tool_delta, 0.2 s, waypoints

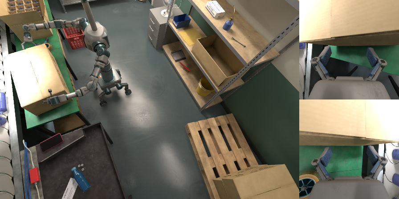R -1196 1382 1232, -2 72 -69, -75 -47 -46, 96. L -818 1381 617, -62 72 30, 76 47 45, 96. Base. Camera 2307, 9 89 44, 100 -10 0

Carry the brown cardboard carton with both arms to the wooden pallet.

R502489526 L501511526500500500500 B500500500
